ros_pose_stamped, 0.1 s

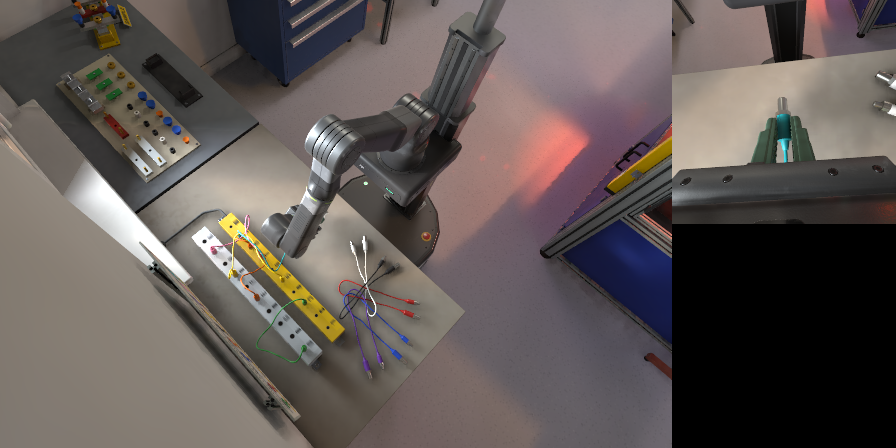R 409 -42 41, -70 2 -71, 3 100 0, 14. Base. Camera 808 355 1302, -31 -25 -92, -71 71 5
pose: {position: {x: 0.4087, y: -0.0416, z: 0.0411}, orientation: {x: -0.015, y: -0.925, z: -0.004, w: 0.379}}
gripper: {position: 0.0143}
base: {forward: 0.0000, left: 0.0000, turn_left: 0.000}

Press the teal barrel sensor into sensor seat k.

pose: {position: {x: 0.4083, y: -0.0418, z: 0.0617}, orientation: {x: -0.015, y: -0.925, z: -0.004, w: 0.380}}
gripper: {position: 0.0000}
base: {forward: -0.0001, left: 0.0001, turn_left: 0.000}
